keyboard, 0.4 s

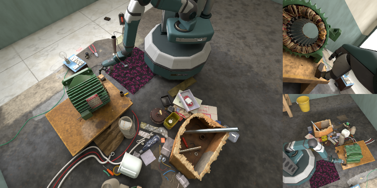R -296 816 620, -44 86 -24, -83 -50 -25, 32, tips 15 14 124, 15 79 126, 7 43 74. Camera 1015, -2 88 47, 100 3 0

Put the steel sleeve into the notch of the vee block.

> d31 f3 s14 k16 e4 l2 x6 thumb 0 3 0 index 0 -6 0
